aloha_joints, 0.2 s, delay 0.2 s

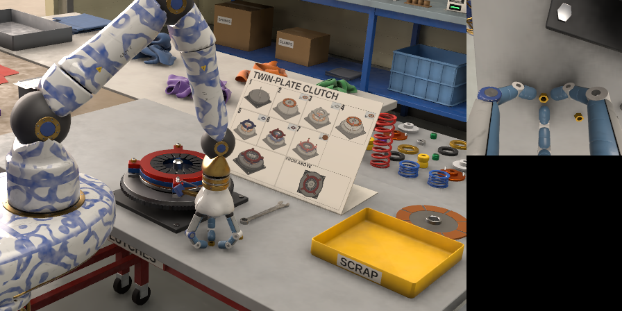R joints 22 43 -4 123 12 15 -21, 395 -156 -1, 0 1 -100, 97 -25 0, 27, tips 0 -22 132, 17 10 132, -20 12 132. Torso joints 593. Base. Camera -721 -1141 822, 71 60 -37, 66 -75 6
[0.378, 0.751, -0.069, 2.145, 0.207, 0.258, -0.375, 0.19, 0.000, -0.022, 0.132, 0.017, 0.010, 0.132, -0.020, 0.012, 0.132, 0.593, 0.000, 0.000, 0.000]

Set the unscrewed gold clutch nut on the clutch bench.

[0.339, 0.688, -0.096, 2.157, 0.217, 0.311, -0.332, 0.13, 0.000, -0.020, 0.133, 0.018, 0.010, 0.133, -0.017, 0.010, 0.133, 0.593, 0.000, 0.000, 0.000]
